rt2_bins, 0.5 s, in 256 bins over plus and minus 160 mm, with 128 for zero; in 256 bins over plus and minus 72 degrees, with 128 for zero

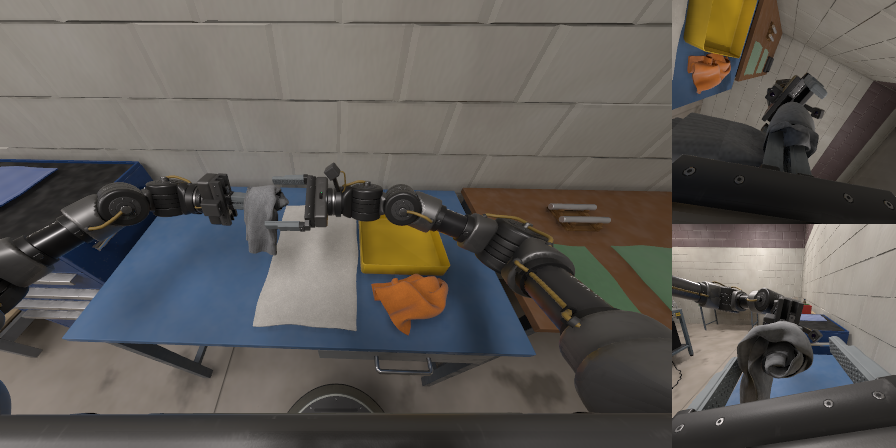R 509 138 1170, 0 100 1, 97 0 24, 110. L 509 169 1169, -2 -100 -4, 20 -5 98, 4. Base. Head 0 48. Camera 129 0 1515, 67 0 -74, 0 -100 0

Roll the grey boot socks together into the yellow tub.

0 128 128 128 128 128 128 0 128 128 128 128 128 128 250 128 128 128 128 128
